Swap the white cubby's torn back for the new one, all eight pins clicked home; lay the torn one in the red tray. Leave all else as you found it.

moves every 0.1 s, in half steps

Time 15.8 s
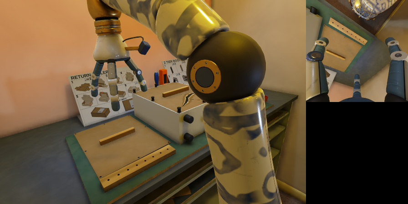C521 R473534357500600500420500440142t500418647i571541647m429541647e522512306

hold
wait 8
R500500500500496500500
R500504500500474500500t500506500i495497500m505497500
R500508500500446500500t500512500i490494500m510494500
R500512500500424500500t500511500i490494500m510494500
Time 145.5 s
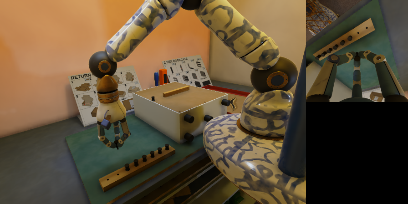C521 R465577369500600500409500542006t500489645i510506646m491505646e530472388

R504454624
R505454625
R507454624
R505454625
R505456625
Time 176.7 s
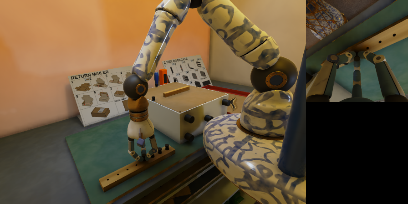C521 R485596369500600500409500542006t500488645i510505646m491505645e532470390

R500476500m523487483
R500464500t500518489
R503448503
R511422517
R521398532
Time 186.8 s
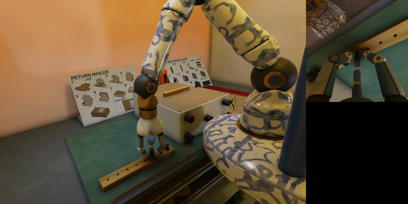C521 R492597374500600500410500543007t500488646i510506646m490505646e536468393

R500498500t500516491i480489486m521488485
R500492500t500518489i478487483m523487482
R500484500t500519489i477487483m524486482
R500476500
R500464500
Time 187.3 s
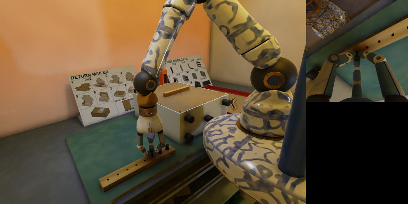C521 R492594374500600500409500542006t500489646i510505646m491505646e538467393

R500450500
R500422500
R501394502
R505376503
R515378508
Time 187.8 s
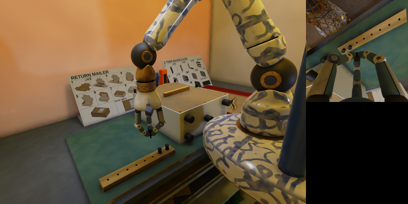C521 R492572374499600500409499542006t500489646i510505646m491505646e554457390

R539400528499500498500
R564426549
R586460566
R599484576
R603496581
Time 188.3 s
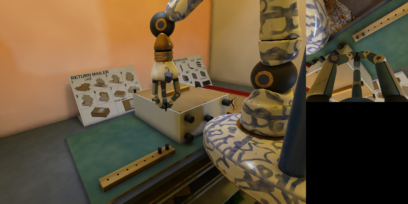C521 R510555387499600500409499542006t500489646i510505646m491505646e577449373

R607500583
R609500584
R609500584
R607500583
R610500583
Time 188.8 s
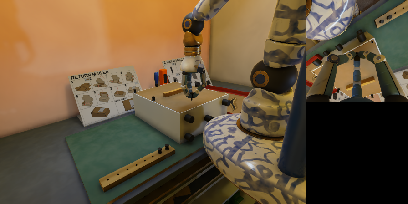C521 R537555409499600499409499542006t500489646i510505646m491505646e586449360

R610500583
R610502583
R609502584
R607502583
R602502576
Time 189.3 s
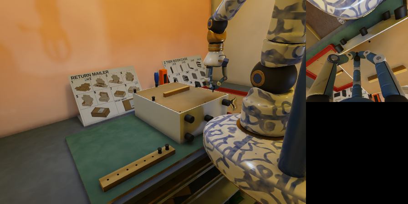C521 R565555430499600499409499542006t500489646i510505646m491505646e586449365

R591502570
R574512555
R556522542
R532524523
R513518510
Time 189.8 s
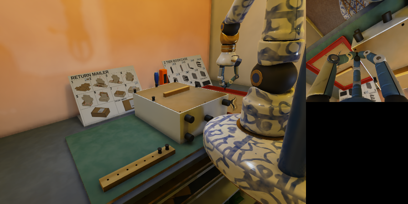C521 R581559443499600500409500542006t500489646i510505646m491505646e585449377

R504512502
R501506502
hold
hold
R500500500
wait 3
R501508502t500522486i475485480m526484479
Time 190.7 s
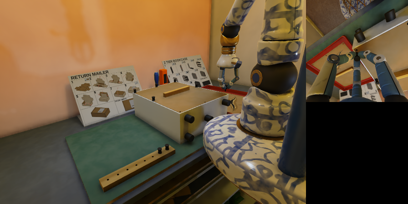C521 R582560444500600500409500542006t500489646i510505646m491505646e585449379

R501516502t500524484i473483477m528483476
R501518502i472483476
R501516502m529483475
R502516499
R502518499t500524484
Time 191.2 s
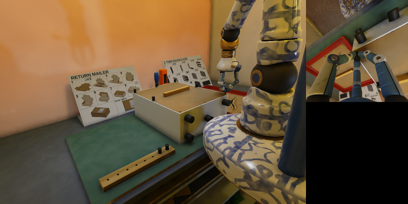C521 R582565444500600500409500543005t500489645i510505645m491505646e585449382

R500518500
R501520502
R500526500
R500530500
Ri470484476
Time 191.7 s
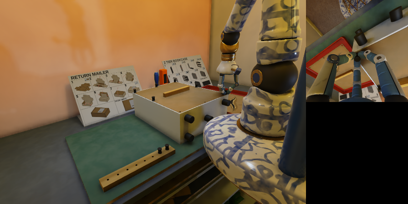C521 R582568444500600501410500543005t500490645i510505645m492505645e585449384

R501524502
R501510502
R503496500
R503494500
hold
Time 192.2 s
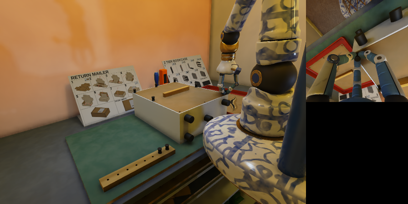C521 R582567444500600500409500543005t500490645i510506645m491506645e585449384

hold
Rt500518490i476486483m523486483
R501498502t500506497i491495495m509495495
Rt500499500i500501500m499500500
R503498500i501501500m499501500
R503496500t500499499i501501499m499501499
R500492500t500498499i501500499m499500499
R500476500t500494500i504502500m494502500
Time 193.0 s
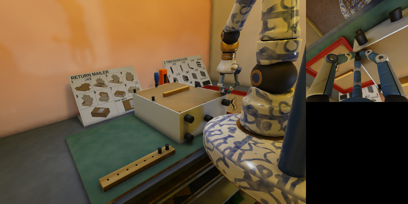C521 R582567444500600500410500543012t500487645i514508646m489508646e585449383

R496458498t500488501i508504500m489505500
R483448486i509505500
R462450469t500494501i505503501m494503501
R434468448
R410488432e497500443
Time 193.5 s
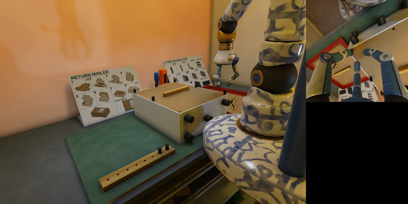C521 R574555438500600501410500543034t500476646i522513646m478513646e586448370

R399498422
R394500419
R394502419
R393502417
R393502417
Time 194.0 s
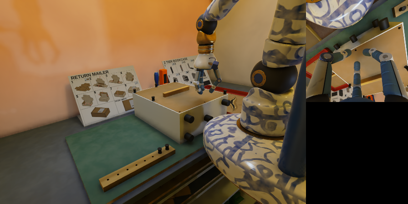C521 R550555419501600501410501543034t500476646i522513647m478513646e586449360

R393500417
R394500419
R394500419
R393502417
R394504419
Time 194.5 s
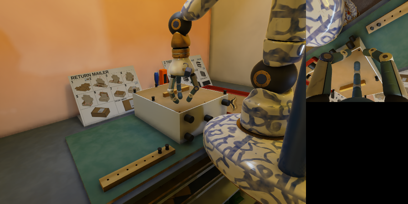C521 R520555396501600501410501543034t500476646i522513647m478513646e582448366

R397516422
R406534427
R428568445
R455596467
R479614484
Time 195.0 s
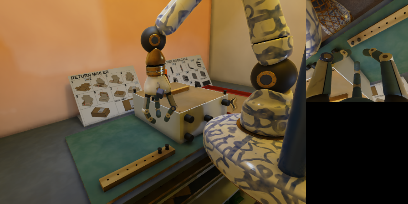C521 R500568380501600501410501543034t500476646i522513647m478513646e562453388

R492612494
R499594498
R502576499
R503550500e465524514
R502528499
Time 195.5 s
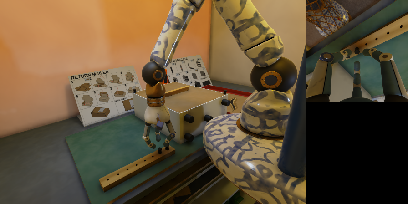C521 R499590379501600500409501543034t500476646i522513647m478513646e545462395

R501514502
hold
hold
R500500500
hold
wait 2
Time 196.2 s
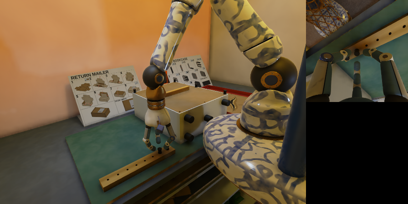C521 R499592379500600500409500543034t500476646i522513647m478513646e544463395

R500512500t500504500i496497500m504497500
R500522500
R499524498t500504500i495497500m504497500
R499518498t500504500i495498500m504498500
R502510499t500504500i495498500m504498500
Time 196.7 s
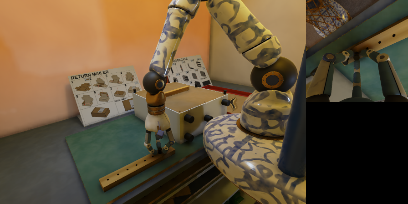C521 R499597379500600500409500542021t500481646i516509647m483509647e540465395

R500504500t500504500i495497500m504498500
Rt500504501i495497500m504497500
Rt500504501i495497500m504497500
Rt500505500m505497500
Rt500504498i495497497m505498498
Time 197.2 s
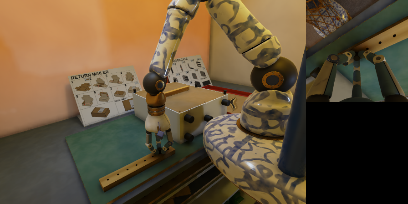C521 R499597379500600500409500543010t500487647i511506647m488506647e540466395

Rt500511493i485492490m514492491
Rt500517489i477487483m522487483
R500496500t500519489i476486482m523487482
R500492500i476486482m523487483
R501486502
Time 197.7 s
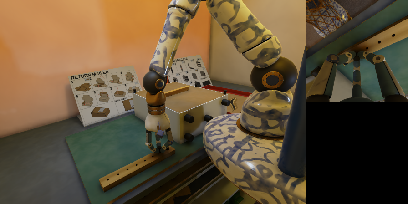C521 R499596379500600500409500543006t500488645i509505646m490505645e541465395

R503478500
R502466499t500519489
R500452500
R500424500
R500398500
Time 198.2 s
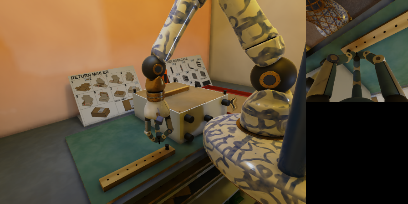C521 R499582379500600500409500543006t500488645i509505646m490505645e550460394

R504380502
R510378510
R533398527
R557424547
R578456563
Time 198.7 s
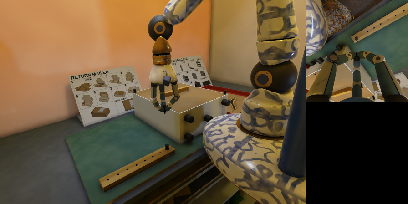C521 R507556386499600500409499542006t500488645i509505646m490505645e573449378

R591482575
R600496583
R603500584
R603500584
R600500583
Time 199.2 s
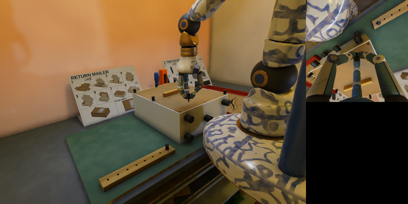C521 R533555407499600500409499542006t500488645i509505646m490505645e584449362

R593500578
R586502569
R567512553
R549522540
R526524522
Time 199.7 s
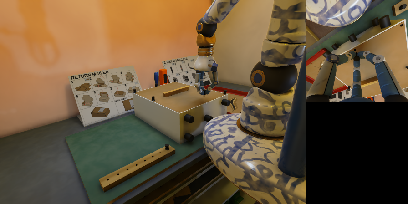C521 R551558422500600500410500543006t500488645i509505646m490505645e584449364

R510520510
hold
R501506502
hold
hold
